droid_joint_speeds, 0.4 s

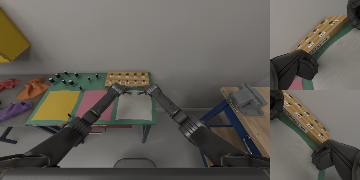R joints 34 11 -44 66 6 -57 41, 608 -88 831, 0 0 -100, 100 0 0, 0, tips 15 42 97, 18 50 103, 3 57 104, -10 58 102, -23 60 92. L joints 33 10 -41 66 6 -57 39, 609 92 831, 0 0 -100, -100 0 0, 0, tips 15 -43 96, 18 -50 103, 3 -56 103, -10 -57 102, -23 -59 92. Torso joints 833. Base. Head 0 52. Camera 130 0 1496, 61 0 -79, 0 -100 0

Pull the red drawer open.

[0.01, -0.01, 0.00, -0.02, 0.00, 0.01, -0.01, 0.70, -0.004, -0.028, 0.015, 0.000, 0.011, 0.005, 0.000, -0.001, 0.003, 0.000, -0.004, 0.000, 0.000, -0.003, 0.000, 0.01, -0.01, 0.00, -0.02, 0.00, 0.01, 0.00, 0.71, -0.004, 0.030, 0.016, 0.000, -0.012, 0.008, 0.000, -0.002, 0.005, 0.000, 0.002, 0.000, 0.000, 0.002, 0.000, 0.000, 0.000, 0.000, 0.000, 0.00, 0.00]
